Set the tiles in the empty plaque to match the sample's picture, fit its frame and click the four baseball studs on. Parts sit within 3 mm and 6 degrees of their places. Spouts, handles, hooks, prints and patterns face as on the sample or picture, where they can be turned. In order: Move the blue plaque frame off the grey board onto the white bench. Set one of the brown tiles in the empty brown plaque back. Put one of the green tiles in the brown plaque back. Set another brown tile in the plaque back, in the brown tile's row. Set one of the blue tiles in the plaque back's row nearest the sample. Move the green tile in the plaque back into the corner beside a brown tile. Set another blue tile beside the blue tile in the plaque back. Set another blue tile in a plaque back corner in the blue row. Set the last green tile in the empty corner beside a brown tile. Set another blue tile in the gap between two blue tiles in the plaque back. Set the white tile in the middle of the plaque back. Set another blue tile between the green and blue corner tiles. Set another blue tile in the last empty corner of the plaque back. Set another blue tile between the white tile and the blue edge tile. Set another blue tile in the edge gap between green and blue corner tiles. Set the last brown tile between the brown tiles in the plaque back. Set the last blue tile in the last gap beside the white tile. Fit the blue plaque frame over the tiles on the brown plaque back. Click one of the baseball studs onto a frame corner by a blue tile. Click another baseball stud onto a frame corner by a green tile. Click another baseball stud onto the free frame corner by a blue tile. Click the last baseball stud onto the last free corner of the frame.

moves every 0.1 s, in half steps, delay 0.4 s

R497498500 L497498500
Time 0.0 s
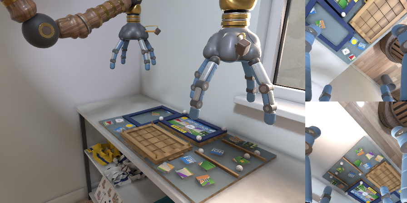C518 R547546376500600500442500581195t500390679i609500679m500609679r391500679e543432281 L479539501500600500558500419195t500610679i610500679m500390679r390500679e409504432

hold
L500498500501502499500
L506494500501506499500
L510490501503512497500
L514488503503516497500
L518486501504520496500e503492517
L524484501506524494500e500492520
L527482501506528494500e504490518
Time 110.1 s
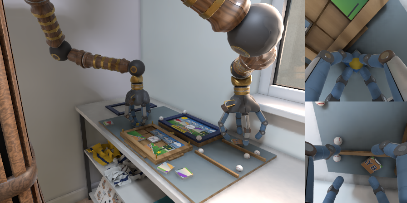C518 R595608453510599489518509598095t500442678i557500678m500557678r443500678e554503368 L482617510501600501417501444027t500523678i525501679m500476678r475500679e381527532

R497496500 Li470499481m500529482r530500481
Lt500481488i469499480m500530480r531500480
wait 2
R492482494500502500500t500506500i495500500m500494500r505500500 L499492496
R482466487501506499500t500511500i489500500m500489500r511500500 L501478493
R462460473504516499500t500512500i488500500m500488500r512500500 L510462487
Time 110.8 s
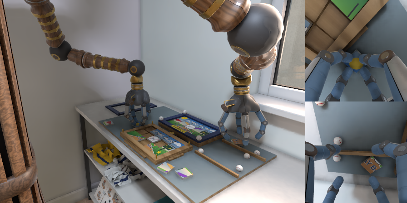C518 R595607454510599489518509598100t500440679i559500679m500559679r441500679e555503368 L482617510501600501417502444027t500523678i525501679m500476678r475500678e381527532

R441462457506528500500t500512500i488500500m500488500r512500500 L523454475500498500500
R424470446507536501500t500512500i489500500m500488500r512500500e480522424 L540458455
R414478439508538503500t500512500i489500500m500488500r512500500e471530419 L554470438500498503500
R411488436506538503500t500512500i488500500m500488500r512500500e459538419 L555490439500496503500
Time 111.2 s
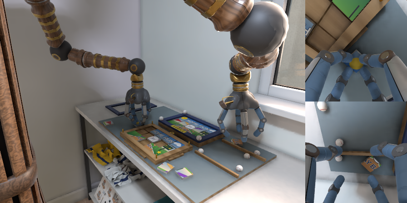C518 R592603452511599489522508597086t500448679i553500679m500553679r447500679e555503365 L482614509501600501417501444027t500523677i525501679m500476678r475500678e381527533

R410494435506536503500t500505500i490500500m500495500r505500500e452542423 L547508448499496501500
R407498437506536503500t500504500i495500500m500495500r505500500e445542425 L530518468
R404502437504536504500t500502499i498500499m500497499r502500499e438542429 L513520482
R404506437504534504500t500507497i493500496m500490496r509500496e431540433 L503512494
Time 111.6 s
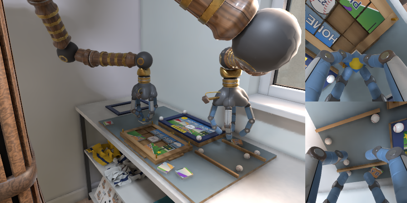C518 R575596440508599493547502588057t500462679i540500679m500539679r461500679e550508346 L492606499500600501418500443027t500523677i525501679m500476678r475500678e391529531

R407512437504536504500t500502499i498500499m500498499r502500499e427538435
R410520437504538504500t500504499i493500498m500493498r507500498
R413528440503538506500t500507497i489500496m500490496r510500496
R424536452503530506500t500509496i487500494m500488494r513500494
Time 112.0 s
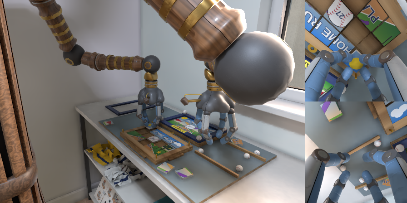C518 R555596426505600496569499572045t500468679i533500678m500533679r467500678e538517328 L498610492499600500419499442027t500523677i525501679m500476678r475500678e400532526

R441542463501520504500t500495502i506500503m500506503r495500503
R465540476
R482532490499502501500
R492516497
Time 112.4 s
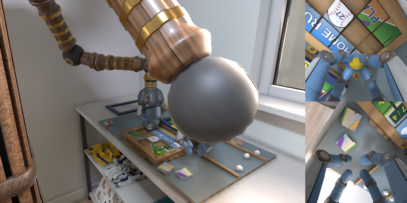C518 R536601413502600500587499550028t500475676i523500675m500523675r476500675e520524312 L498610492500600500419500442027t500523677i525501679m500476678r475500678e400532526

R497504500
hold
hold
R496516499501500499500 L497504500501504499500
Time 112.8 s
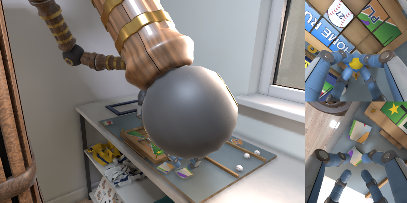C518 R530609409501600500590500544042t500469679i531500678m500531679r470500679e512526307 L498610492500600500419500442027t500523677i525501679m500476678r475500678e400532526

R493532499501498499500 L497508503500508497500
R494532497 L497510503
R496524499t500503500i498500500m500497500r503500500 L497510500
R497514500t500508500i492500500m500491500r508500500 L497508500
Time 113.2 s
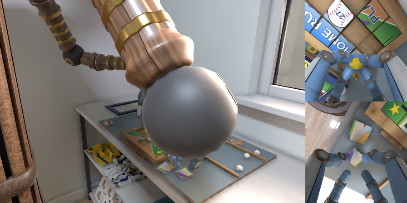C518 R530610409501600500590499544043t500468679i531500679m500531679r469500679e512526307 L498610492500600500418500442027t500523677i525501679m500476678r475500678e400532526

Rt500507500i494500500m500494500r505500500 L497504500r532500480
Rt500506497i490500496m500490496r509500496 L497498500t500487492i476499486m500523486r524500486
Rt500506497i490500496m500490495r510500495 L497496500t500498498i492499495m500508495r508500495
Rt500506498i491500496m500490496r510500496 L497492500t500506501i503499500m500496500r497500500
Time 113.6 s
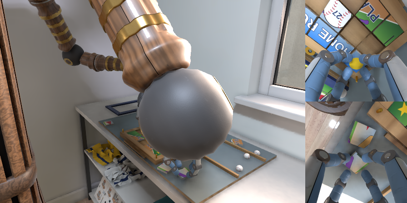C518 R529617408501600500589499545041t500470679i531500679m500530679r470500679e511527307 L498613492501600500417500445027t500523677i525501679m500476678r475500678e399532526

Rt500505499i489500496m500490496r511501496 L497488500t500507502i505499501m499494501r495499501e507494507
Rt500506498i488500495m500489495r513501495 Lt500508502m499493501r494499501
Rt500507497i487500494m500487494r514501494 L499496499t500503501m500496501r496499501
Rt500507496i486500493m500486493r515501493 Li501500500r499500500
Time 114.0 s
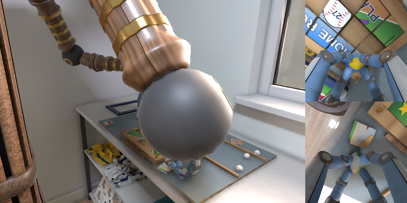C518 R529617408501600500589499545028t500477677i525500678m500524678r475499678e511527307 L498613492501600500417501445028t500523677i525501678m500476678r475501678e399532526

Rt500508495i485500492m500485492r516501492
R497500500t500509495i484500491m500484491r517501491 L497496500t500501500i502500500m500499500r499500500
R496488501t500510495i482500491m500483491r518501491 L494482503500502500500i502500500
R494474506500496500500t500511494i481500490m500482490r519501490 L486466506500506500500
R493468513500476500500i480500489m500481489r520501489 L472456511500524500500
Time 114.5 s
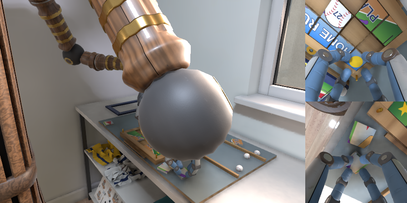C518 R529617408501600500589499545027t500477678i525500679m500524679r475499679e511527307 L498611492501600500417501445041t500530679i530500679m500470679r470500679e400532527

R489466523500454500500t500512493i479500488m500480488r522501488 L453454518500544500500
R487470530499432501500t500513493i478500488m500479488 L439460527500558500500
R484476532499416501500t500514492i477500487m500477487r524501486 L431468529499568501500e460428573
R484480535500412500500i476500486m500476486r525501486 L422476532499572501500e457418573
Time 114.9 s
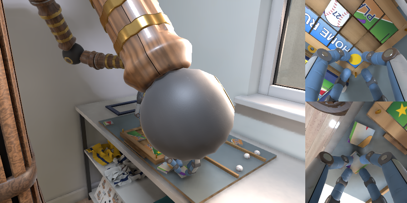C518 R529614409501600500589499546027t500477678i525500679m500524679r475499679e511527307 L497607493501600500416501447042t500531679i531500679m500469679r469500679e398531528

R484482538500410500500t500515491i475500485m500475485r526501485 L418484534500570503500
R483484540500410500500t500516491i474500485m500474485r527501484 L415490534499568501500
R480486542501410501500t500517491i473500484m500473484r528501484 L414496535499568501500
R479488544501410501500t500518490i472500483m500472483r529501483 L414502535499568501500
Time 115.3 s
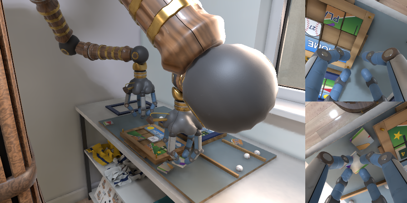C518 R526608415500600500556500583027t500477678i525500679m500524679r475499679e527519312 L485599498501600500401501486042t500531679i532500679m500469679r469500679e390518542

R480492545500412500500t500518489i471500482m500471482r530501481 L416510532499568501500
R480494545500412500500t500519489i470500481m500470481r531501481 L421518531499568501500
R480494545499410501500t500520488i469500480m500469480r532501480 L426524531499568501500
R480496545500410500500i468500480r533501479 L438532525500554500500
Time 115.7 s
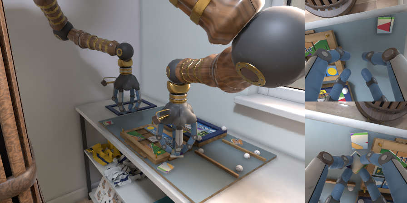C518 R522605424501600500489500599027t500477678i525500679m500524679r475499679e545508326 L466597506501600500408501539043t500531679i532500679m500469679r469500679e378500555

R480500545501412501500 L449540520500536500500
R480502542501410501500 L467538510501518501500
R483502540501410501500 L484528504
R483504537501410501500 L496514499500500500500
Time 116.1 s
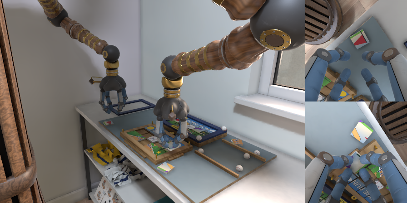C518 R518604434500600499428501569027t500477678i525500679m500524679r475499679e558496346 L449601513500600499440501580043t500531679i532500679m500469679r469500679e370483562

R484506535500412500500 L499504499
R486510531500422500500
R487512530501436501500
R489518523501460501500
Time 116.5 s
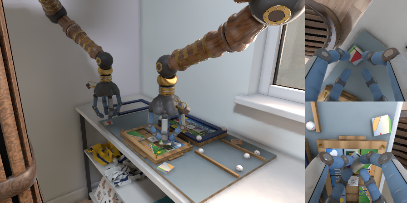C518 R514604445500600500400500506027t500477678i525500679m500524679r475499679e564486367 L441609516500600500455500589043t500531679i532500679m500469679r469500679e368481562

R493522516500484500500
R494514506500496500500
hold
hold
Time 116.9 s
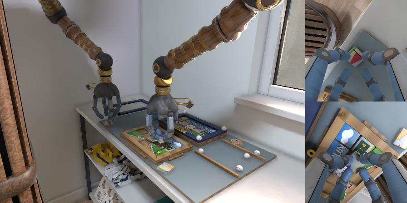C518 R511607453500600500414500448027t500477678i525500679m500524679r475499679e564478385 L441610516500600499455501589043t500531679i532500679m500469679r469500679e368481562

hold
L500498497
hold
L501498496
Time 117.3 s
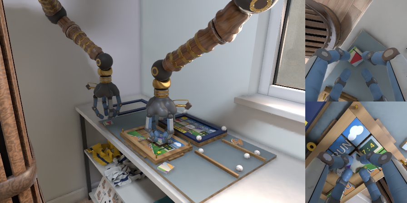C518 R509610455500600499419499442027t500477678i525500679m500524679r475499679e562479389 L441610516500600499455501589043t500531679i532500679m500469679r469500679e368481562

hold
hold
hold
R500504497501500499500 L499514496
R501510496501498499500 L497530494
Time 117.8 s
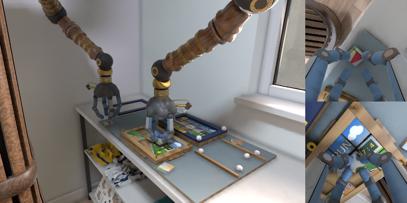C518 R509610455500600499419499442027t500477678i525500679m500524679r475499679e562479389 L441610516500600499455501589043t500531679i532500679m500469679r469500679e368481562

R501512496 L499532496500502500500
R500512497 L500524497t500497500i497500500m500502500r503500500
R500508497 L500512497t500491500i491500500m500508500r509500500
L499504496t500496500i497500500m500503500r503500500
Rt500514492i476500486m500476486r525501486 Lt500493497i489500495m500510496r510500495
